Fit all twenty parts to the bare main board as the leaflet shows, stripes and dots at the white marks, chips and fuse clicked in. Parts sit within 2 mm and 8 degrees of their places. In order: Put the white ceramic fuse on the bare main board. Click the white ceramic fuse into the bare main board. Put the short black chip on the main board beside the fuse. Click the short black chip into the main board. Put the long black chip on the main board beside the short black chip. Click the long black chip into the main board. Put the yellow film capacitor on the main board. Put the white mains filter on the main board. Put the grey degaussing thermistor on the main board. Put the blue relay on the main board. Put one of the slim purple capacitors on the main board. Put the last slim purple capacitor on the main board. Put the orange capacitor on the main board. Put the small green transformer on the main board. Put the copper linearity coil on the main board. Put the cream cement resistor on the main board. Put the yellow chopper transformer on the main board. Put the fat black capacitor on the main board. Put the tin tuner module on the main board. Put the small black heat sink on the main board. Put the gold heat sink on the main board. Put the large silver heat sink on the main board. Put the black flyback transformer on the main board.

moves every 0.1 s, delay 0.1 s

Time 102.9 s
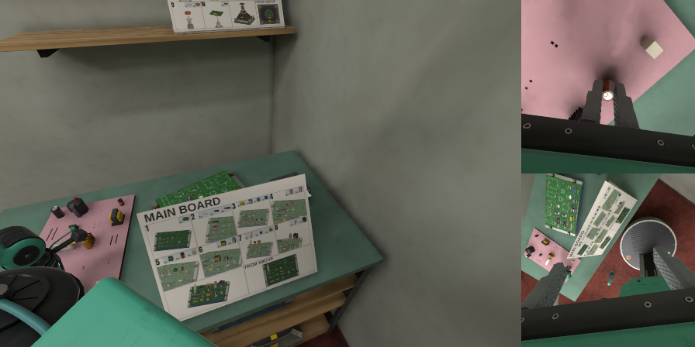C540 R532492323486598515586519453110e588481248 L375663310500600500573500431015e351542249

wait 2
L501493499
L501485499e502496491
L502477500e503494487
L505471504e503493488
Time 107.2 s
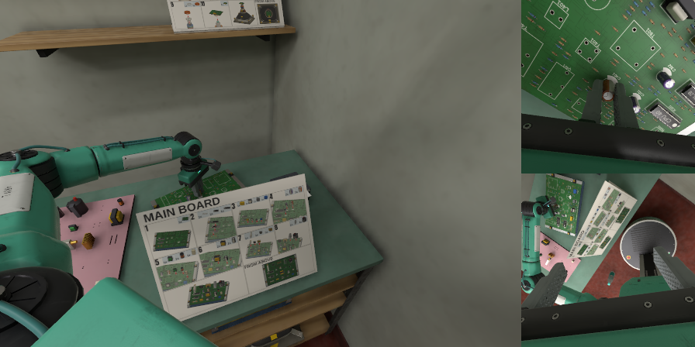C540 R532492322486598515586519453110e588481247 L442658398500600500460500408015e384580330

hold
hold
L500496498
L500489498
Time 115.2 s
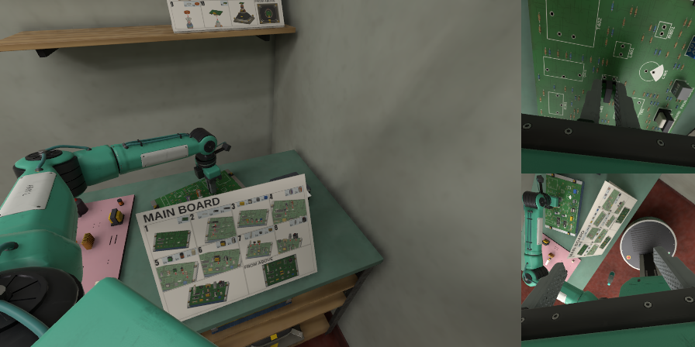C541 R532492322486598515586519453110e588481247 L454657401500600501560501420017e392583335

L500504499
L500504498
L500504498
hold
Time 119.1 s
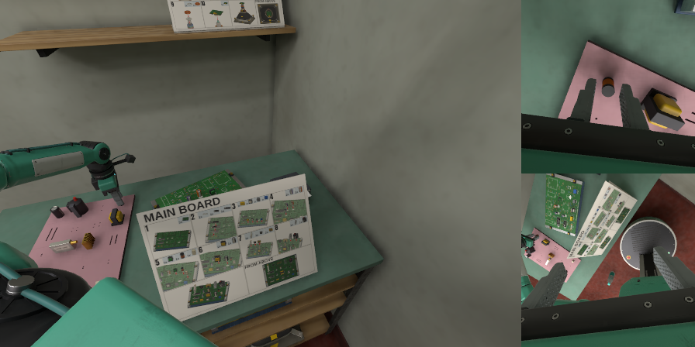C540 R532492322486598515586519453110e588481247 L370662391500600500552500415031e363568307

L501503499
hold
L500499498
L500498499500500501477
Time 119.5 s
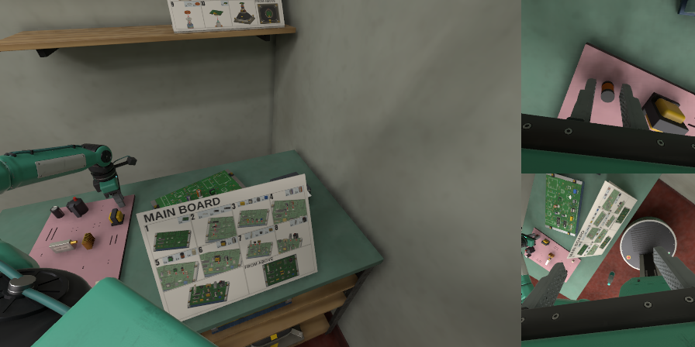C540 R532492322486598515586519453110e588481247 L370663391500600500552500415031e363569307

L500499499
hold
hold
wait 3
L500493498
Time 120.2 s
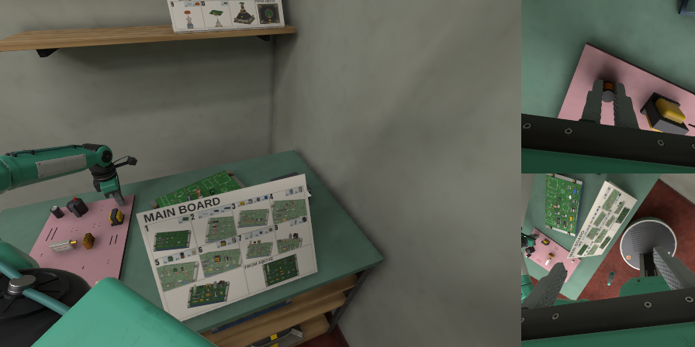C540 R532492322486598515586519453110e588481247 L370663391499600500552500415014e363569307

L500487498
L500478499
L501473499
L501474500
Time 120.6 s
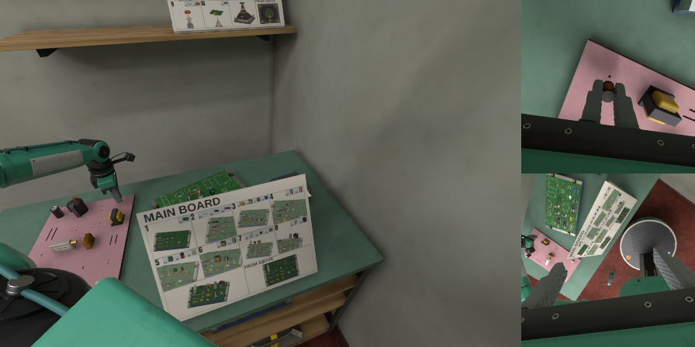C540 R532492322486598515586519453110e588481247 L370656391499600500552500415014e362566305

L500479499
L501488499
hold
hold
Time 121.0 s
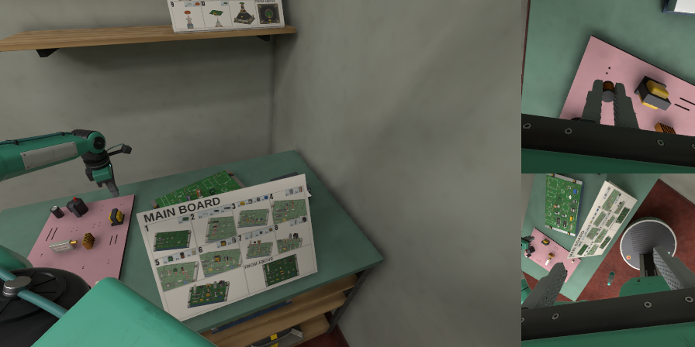C540 R532492322486598515586519453110e588481247 L370651391499600500552500415014e361565304

hold
L506492500
L514487501
L528485503501499500500
L543487505501498500500
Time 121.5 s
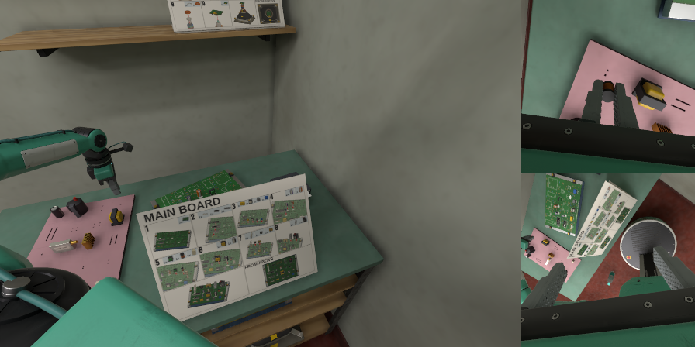C540 R532492322486598515586519453110e589481247 L373648391499600500552500415014e362565304

L555491508500495500500
L561495509500491500500
L563497509500490500500
L563498509500492499500
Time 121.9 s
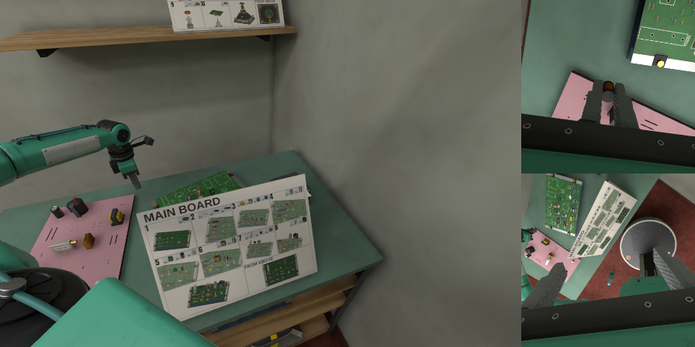C540 R532492322486598515586519453110e588481247 L396645395499600500560501420014e366570312

L564498509500493499500
L564498508500494500500
L564498508501494500500e529516530
L564498509501493500500e531514529
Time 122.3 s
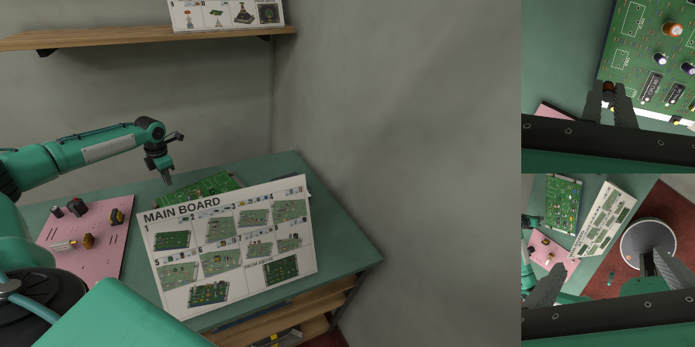C540 R532492322486598515586519453110e588481247 L423645399500600500568500426014e376577323

L563499509500492500500
L561502508500492500500
L556505508501493500500
L549508506501494500500
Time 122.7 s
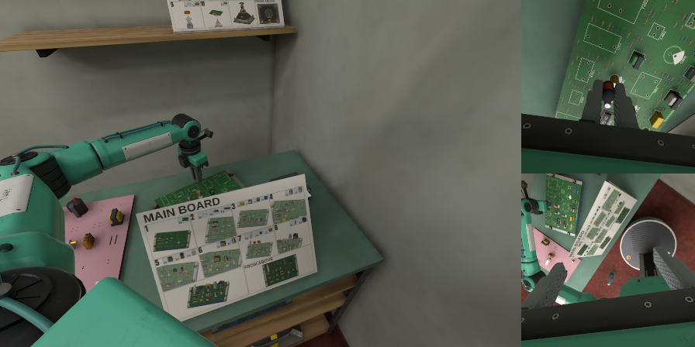C541 R532492322486598515586519453110e588481247 L448646404500600500576500434014e391584334

L540513504
L531517503
L518518501
L507514500
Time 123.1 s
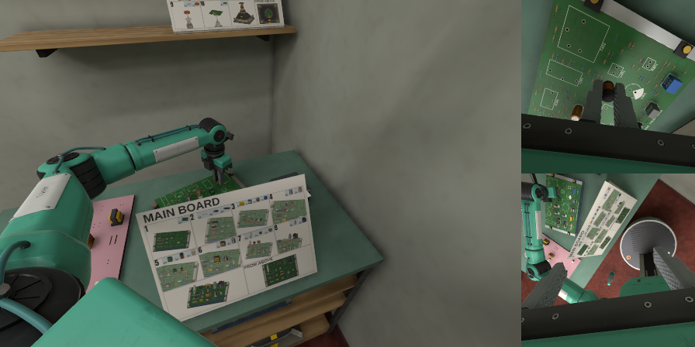C541 R532492322486598515586519453110e588481247 L464652406500600500578500437014e401589339

L501507499
hold
hold
hold
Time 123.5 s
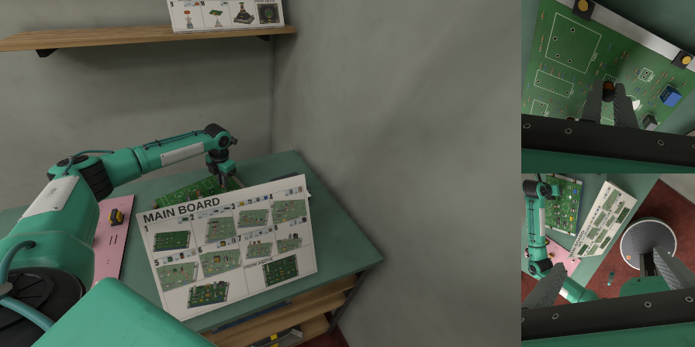C541 R532492322486598515586519453110e588481247 L464655406500600500578500437014e401590339

L501500499
L501501499
L500502498
L500502498
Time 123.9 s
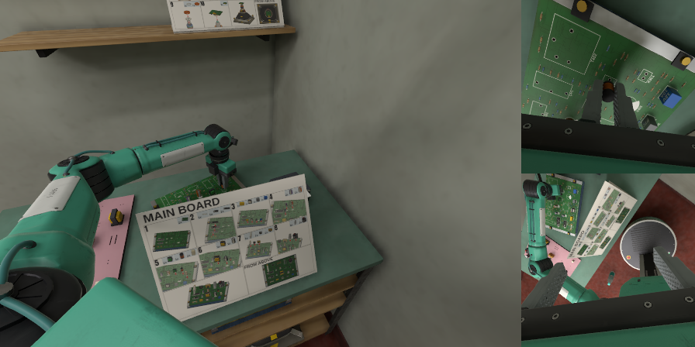C541 R532492322486598515586519453110e588481247 L464656406500600500578500437014e401590339

L500503498
L500504499
L500504499
L501504499
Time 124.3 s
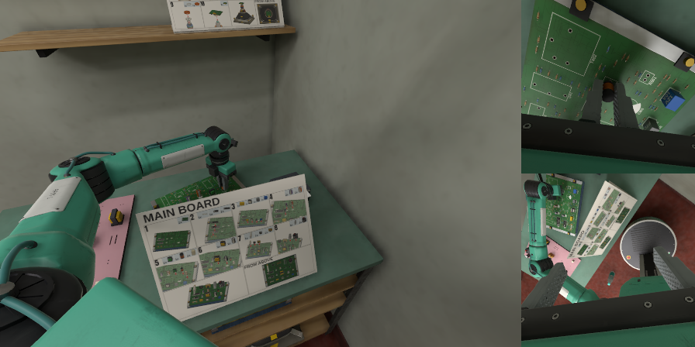C540 R532492322486598515586519453110e588481247 L464658406500600500578500437014e402591339

hold
hold
hold
L500500499500500500511
hold
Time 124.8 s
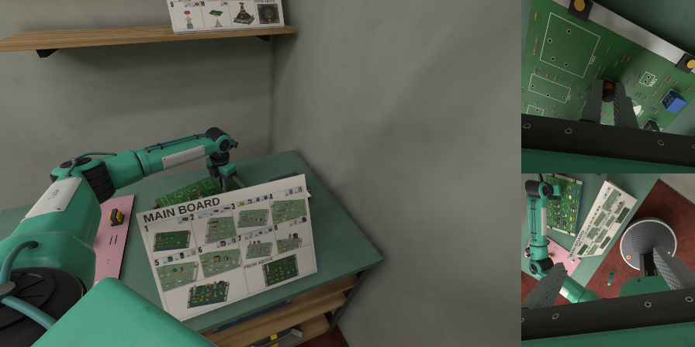C540 R532492322486598515586519453110e588481247 L464659406500600500578500437016e402591339

hold
hold
L500493498e500494502
L500484498e499492502
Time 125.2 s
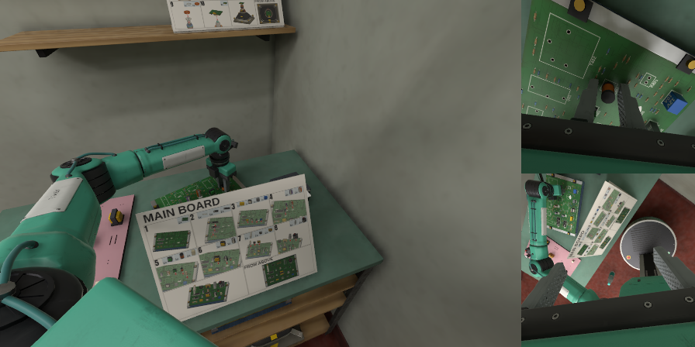C541 R532492322486598515586519453110e588481247 L464659406500600500578500437025e402590339

L497474496
L491467490
L478469480500496500500
L464478469500488500500
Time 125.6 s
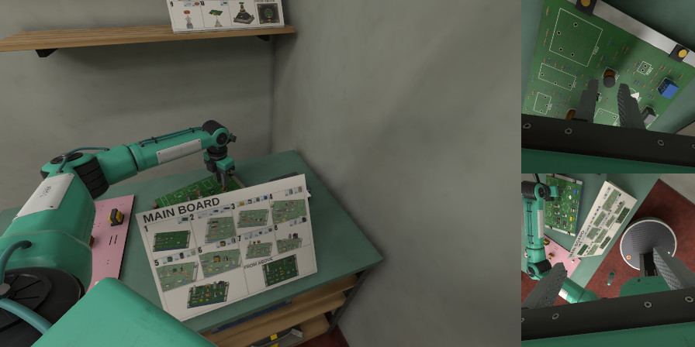C541 R532492322486598515586519453110e588481247 L462648404500600500578500438025e395585337

L454489460500483500500
L450496456499483500500
L451498454499484500500
L452499452500484499500
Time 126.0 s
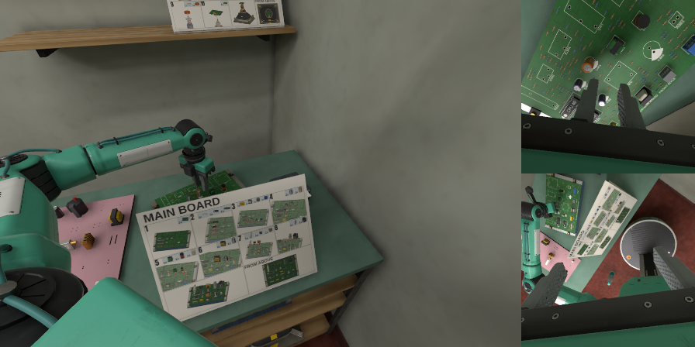C540 R532492322486598515586519453110e588481247 L443644388499600500590501457025e375578321

L453499451500484500500
L454499449499484500500
L455499447499484500500
L458499446499484500500e475462451
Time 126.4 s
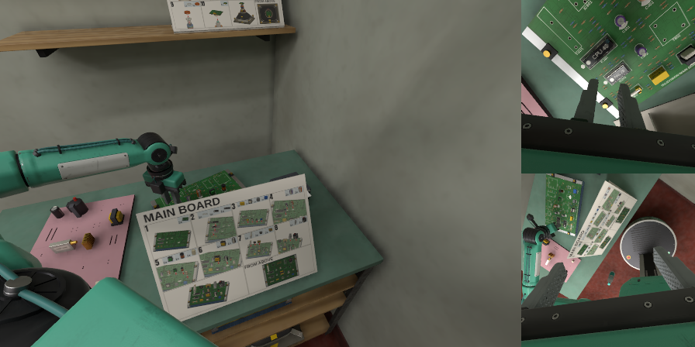C540 R532492322486598515586519453110e588481247 L424644367500600501598501478025e360562301

L461499444499484500500e480462449
L464499443500485499500e486461449
L465500441500484500500e490460448
L468500441500482500500
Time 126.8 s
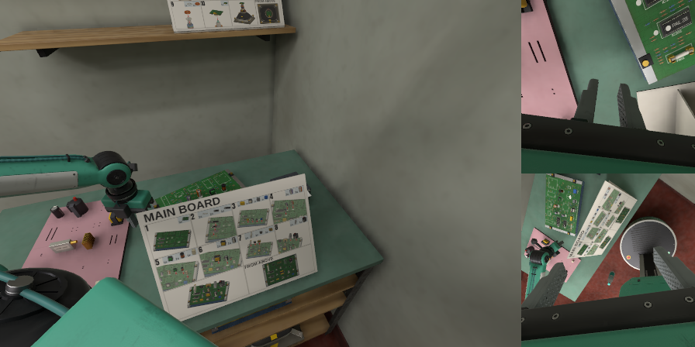C540 R532492322486598515586519453110e588481247 L408644344500600501600500501025e353545279

L470504442499482500500
L473508447499484500500
L478514456499488500500e502482473
L483520466e501493486
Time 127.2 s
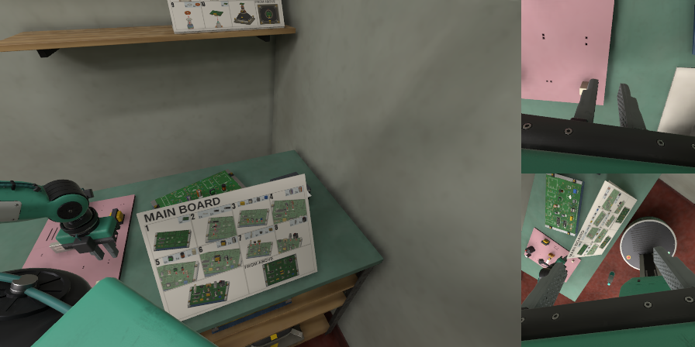C540 R532492323486598515586519453110e588481248 L396647322500600501597500525025e354533264

L489522477
L495519488500500500500
L499513495
hold
